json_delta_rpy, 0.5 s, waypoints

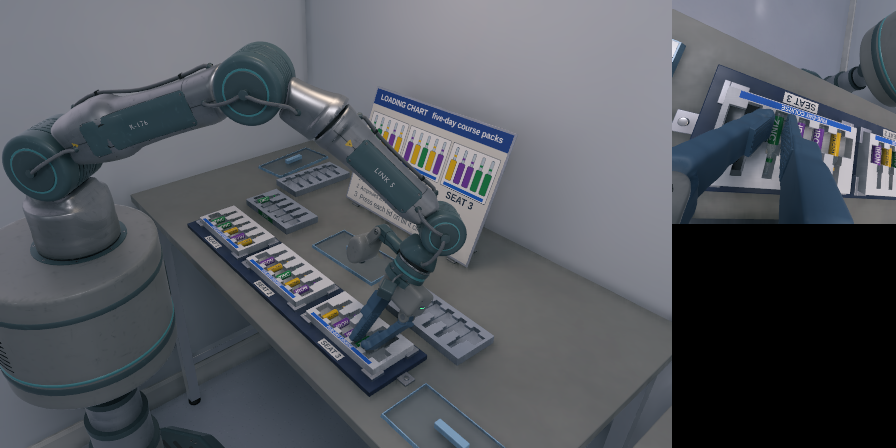R 298 -494 38, -46 29 -84, 16 96 24, 13. Base. Camera -257 -972 718, 61 60 -52, 69 -72 -1

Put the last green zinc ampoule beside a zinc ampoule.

{"arm": {"position": {"x": 2.5, "y": 9.6, "z": 23.3}}, "base": {"forward": 0.1, "left": 0.3, "turn_left": 0.0}}
